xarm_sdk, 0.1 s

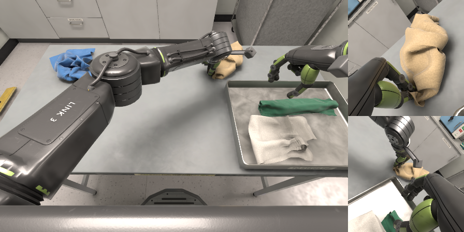R 395 -290 991, 2 0 -100, 91 41 2, 46, tips 15 16 125, 24 77 125, 6 77 125, -10 40 66, -22 39 59. L 611 -152 835, 3 -1 -100, -99 10 -3, 0, tips 14 -41 125, 26 -46 124, 8 -50 125, -10 -43 56, -22 -41 51. Base. Head 0 58. Camera 90 -3 1327, 53 0 -85, 0 -100 0
right.set_servo_cartesian([394.8, -289.8, 991.4, 179.1, 0.2, 114.1])
right.set_gripper_position(409)
right.move_thumb(14.7, 16.1, 124.6)
right.move_index(24.0, 77.3, 125.2)
right.move_middle(6.0, 77.5, 125.4)
right.move_ring(-9.9, 40.3, 66.2)
right.move_little(-21.8, 39.4, 59.1)
left.set_servo_cartesian([611.3, -152.1, 835.4, -178.4, -0.4, -95.8])
left.set_gripper_position(0)
left.move_thumb(13.7, -41.0, 124.9)
left.move_index(25.6, -45.9, 124.1)
left.move_middle(7.7, -50.3, 125.4)
left.move_ring(-10.0, -43.0, 55.9)
left.move_little(-21.7, -41.4, 51.0)
base.move(0.0, 0.0, 0.0)
head.move(0.0, 58.0)

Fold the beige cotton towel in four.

right.set_servo_cartesian([395.0, -289.9, 991.2, 179.1, 0.1, 114.1])
right.set_gripper_position(413)
right.move_thumb(14.6, 16.3, 124.6)
right.move_index(23.6, 77.4, 125.2)
right.move_middle(5.7, 78.1, 125.2)
right.move_ring(-9.9, 40.2, 65.9)
right.move_little(-21.4, 39.6, 58.6)
left.set_servo_cartesian([610.5, -152.2, 838.9, -178.6, -0.3, -95.9])
left.move_thumb(18.6, -72.1, 110.7)
left.move_index(18.5, -33.8, 118.6)
left.move_middle(4.4, -36.5, 117.7)
left.move_ring(-9.9, -42.7, 55.8)
left.move_little(-21.3, -41.2, 51.3)
